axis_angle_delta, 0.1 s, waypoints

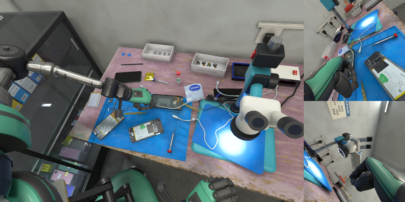R 508 -102 113, 91 -18 -37, 41 27 87, 0, tips 13 40 123, 21 48 125, 4 50 125, -12 51 122, -28 53 109. L 419 304 40, 1 2 -100, -95 30 -1, 0, tips 18 -40 106, 20 -51 107, 6 -44 72, -10 -40 64, -21 -39 57. Camera 362 -77 694, 13 52 -84, 88 -45 -15

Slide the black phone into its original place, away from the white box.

right position: 0.0 0.0 0.0; gripper: 0.0; thumb: 0.2 0.4 0.0; index: 0.0 0.2 0.0; middle: 0.0 0.0 0.0; ring: 0.0 0.0 0.0; little: 0.0 0.1 0.0
left position: -1.1 -1.9 -2.0; rotation: 0.57 -0.32 0.76 2.1; gripper: 0.0; thumb: 0.0 -0.2 -0.1; index: 0.0 0.2 -0.1; middle: 0.0 0.0 -0.3; ring: 0.0 0.0 -0.2; little: 0.0 -0.1 -0.2
